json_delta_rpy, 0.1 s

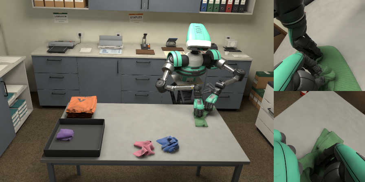R 547 -147 22, -18 14 -97, 94 -27 -21, 23, tips 15 29 124, 20 66 125, 4 66 125, -13 65 122, -27 67 109. L 508 -57 36, 0 -1 -100, -45 89 -1, 0, tips 17 -45 122, 19 -60 126, 4 -55 125, -13 -51 122, -28 -53 109. Base. Camera 1999 -1075 1012, -87 23 -44, 24 97 3

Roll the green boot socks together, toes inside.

{"right": {"position": {"x": -1.9, "y": 0.0, "z": 1.2}, "rotation": {"roll": 0.3, "pitch": 0.9, "yaw": 0.7}, "grip": 0.37, "thumb": {"thumb_x": 0.0, "thumb_y": -2.3, "thumb_z": -0.1}, "index": {"index_x": -0.1, "index_y": 3.1, "index_z": 0.0}, "middle": {"middle_x": 0.0, "middle_y": 3.2, "middle_z": -0.1}, "ring": {"ring_x": 0.0, "ring_y": 2.3, "ring_z": 0.0}, "little": {"little_x": 0.3, "little_y": 1.9, "little_z": 0.0}}, "left": {"position": {"x": -4.0, "y": 1.8, "z": -0.1}, "rotation": {"roll": 0.0, "pitch": 0.0, "yaw": -0.8}}}
